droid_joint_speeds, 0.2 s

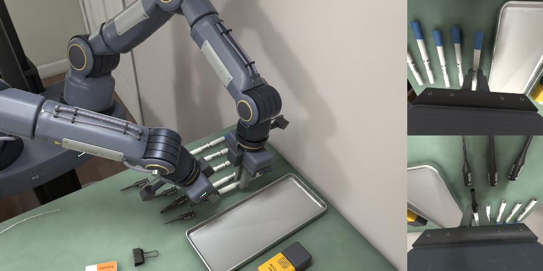R joints -26 67 14 60 -13 46 -41, 553 209 35, 9 46 -88, -98 18 -1, 14. L joints 16 44 12 71 -25 67 -97, 568 292 32, -2 -10 -99, 98 -18 0, 11. Torso joints 501. Camera 947 -128 728, -56 45 -70, 64 77 -1

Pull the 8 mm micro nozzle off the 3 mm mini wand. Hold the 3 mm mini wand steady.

[0.09, -0.12, 0.01, 0.21, 0.00, -0.07, -0.04, 1.00, 0.00, 0.00, 0.00, 0.00, 0.00, 0.00, 0.00, 1.00, 0.000]
